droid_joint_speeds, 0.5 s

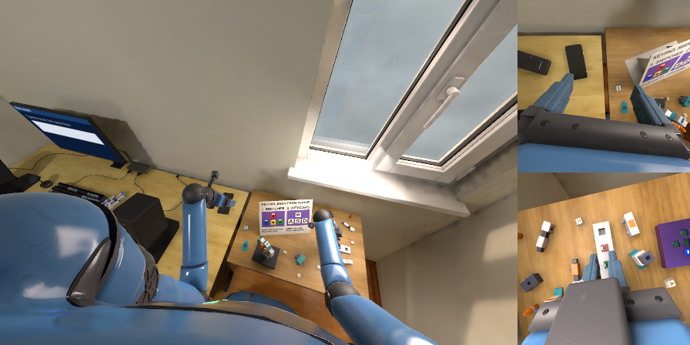R joints -9 15 63 -33 -85 104, 507 -273 823, -1 -55 -83, -100 1 0, 18. L joints 20 -5 128 16 -95 153, 467 291 1039, 51 -11 -85, -21 -98 -1, 94. Torso joints 788. Base. Camera 106 22 1711, 63 18 -76, 28 -96 0

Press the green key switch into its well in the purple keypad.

[0.00, 0.04, -0.15, -0.01, 0.09, 0.06, 0.81, 0.00, 0.00, 0.00, 0.00, 0.00, 0.00, 0.00, 0.000, 0.000, 0.000, 0.000]
